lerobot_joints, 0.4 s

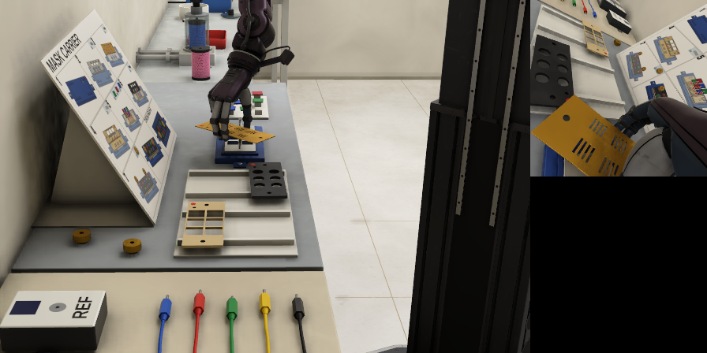R joints 29 85 -90 113 -23 -22 108, 308 -336 57, 0 8 -100, 99 10 1, 56, tips 13 5 105, 20 74 105, 5 72 106, -9 34 53, -18 33 48. Torso joints 833. Base. Camera 1250 627 522, -67 -63 -38, -69 73 1
{"j1.pos": 28.6, "j2.pos": 85.4, "j3.pos": -89.9, "j4.pos": 113.4, "j5.pos": -22.6, "j6.pos": -22.5, "j7.pos": 108.0, "grip.pos": 69, "thumb_x.pos": 13.1, "thumb_y.pos": 4.7, "thumb_z.pos": 104.5, "index_x.pos": 19.7, "index_y.pos": 73.9, "index_z.pos": 105.5, "middle_x.pos": 5.4, "middle_y.pos": 72.2, "middle_z.pos": 105.6, "ring_x.pos": -8.6, "ring_y.pos": 34.2, "ring_z.pos": 52.7, "little_x.pos": -17.6, "little_y.pos": 33.5, "little_z.pos": 47.8, "t1.pos": 833.0, "forward.pos": 0.0, "left.pos": 0.0, "turn_left.pos": 0.0}

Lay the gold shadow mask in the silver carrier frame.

{"j1.pos": 24.0, "j2.pos": 85.8, "j3.pos": -90.1, "j4.pos": 119.6, "j5.pos": -18.0, "j6.pos": -42.7, "j7.pos": 122.2, "grip.pos": 65, "thumb_x.pos": 13.1, "thumb_y.pos": 7.2, "thumb_z.pos": 104.6, "index_x.pos": 19.7, "index_y.pos": 73.0, "index_z.pos": 105.5, "middle_x.pos": 5.4, "middle_y.pos": 70.9, "middle_z.pos": 105.5, "ring_x.pos": -8.7, "ring_y.pos": 34.1, "ring_z.pos": 52.5, "little_x.pos": -17.2, "little_y.pos": 33.6, "little_z.pos": 47.9, "t1.pos": 833.1, "forward.pos": -0.1, "left.pos": -0.1, "turn_left.pos": 0.0}
